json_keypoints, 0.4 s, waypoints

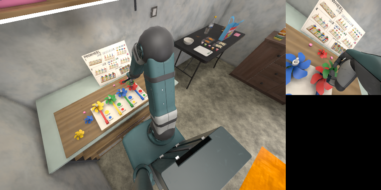R 536 -42 114, 0 1 -100, 99 -13 0, 3, tips 18 34 106, 18 59 108, 7 44 63. Base. Camera 1 138 752, 48 -27 -84, -49 -87 0
{"arm": {"points": [535.5, -42.5, 233.5, 524.1, -40.4, 113.5, 547.1, -43.3, 113.5], "thumb": [18.4, 33.6, 105.7], "index": [18.2, 59.1, 107.6], "middle": [6.6, 44.4, 63.3]}, "base": [0.0, 0.0, 0.000]}

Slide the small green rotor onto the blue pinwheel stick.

{"arm": {"points": [534.4, -52.1, 232.6, 524.2, -51.0, 112.6, 544.0, -53.8, 112.6], "thumb": [18.2, 37.5, 103.7], "index": [19.4, 53.0, 104.4], "middle": [6.6, 44.5, 63.3]}}
